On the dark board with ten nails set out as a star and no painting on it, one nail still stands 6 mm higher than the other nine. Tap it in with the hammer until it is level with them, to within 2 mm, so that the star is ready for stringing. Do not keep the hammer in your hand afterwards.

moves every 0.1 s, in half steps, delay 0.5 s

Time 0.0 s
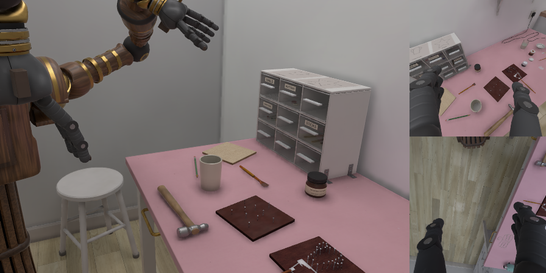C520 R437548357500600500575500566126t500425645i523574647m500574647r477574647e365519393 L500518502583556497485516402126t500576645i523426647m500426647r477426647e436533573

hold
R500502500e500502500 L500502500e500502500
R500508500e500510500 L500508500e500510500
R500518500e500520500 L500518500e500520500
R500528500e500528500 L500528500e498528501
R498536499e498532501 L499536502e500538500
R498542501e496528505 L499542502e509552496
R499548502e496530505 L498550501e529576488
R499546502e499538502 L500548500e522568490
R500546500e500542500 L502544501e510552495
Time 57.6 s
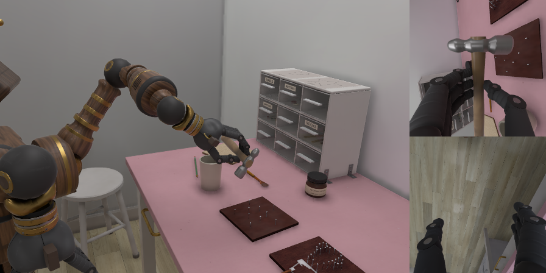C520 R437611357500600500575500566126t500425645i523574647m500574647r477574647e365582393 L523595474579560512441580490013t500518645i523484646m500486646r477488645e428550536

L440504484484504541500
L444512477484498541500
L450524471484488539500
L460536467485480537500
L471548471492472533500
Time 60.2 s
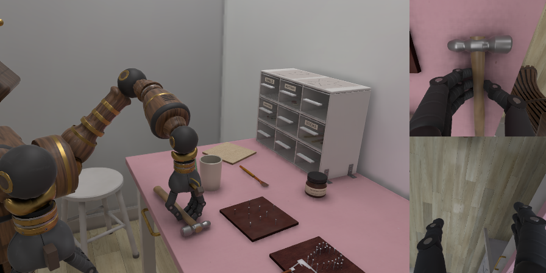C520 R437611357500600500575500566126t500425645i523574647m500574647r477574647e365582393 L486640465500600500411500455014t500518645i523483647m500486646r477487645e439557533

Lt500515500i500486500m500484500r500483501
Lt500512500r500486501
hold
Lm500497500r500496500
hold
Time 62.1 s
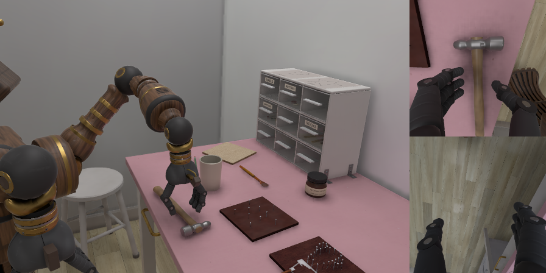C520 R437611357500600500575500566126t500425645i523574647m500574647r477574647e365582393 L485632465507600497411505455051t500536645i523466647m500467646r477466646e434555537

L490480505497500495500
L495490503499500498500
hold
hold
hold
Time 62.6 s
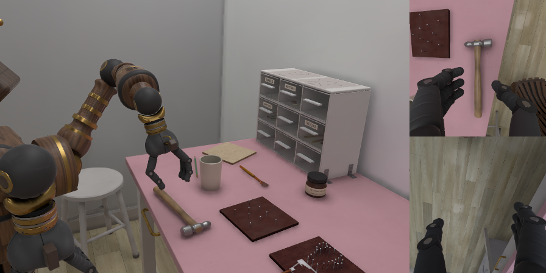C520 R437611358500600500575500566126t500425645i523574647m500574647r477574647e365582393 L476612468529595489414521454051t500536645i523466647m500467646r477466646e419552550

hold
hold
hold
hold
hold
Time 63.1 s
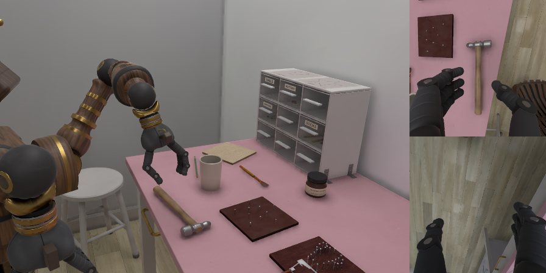C520 R437611357500600500575500566126t500425645i523574647m500574647r477574647e365582393 L475609469532594488414523454051t500536645i523466647m500467646r477466646e417552552

hold
hold
hold
hold
hold
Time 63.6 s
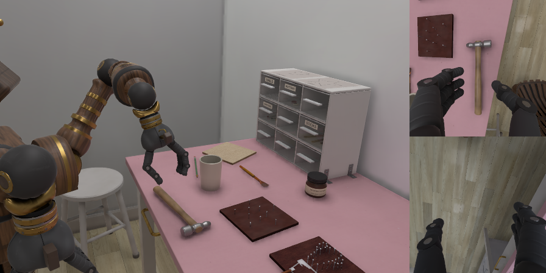C520 R437611357500600500575500566126t500425645i523574647m500574647r477574647e365582393 L475609469532594488414523454051t500536645i523466647m500467646r477466646e417552552

done
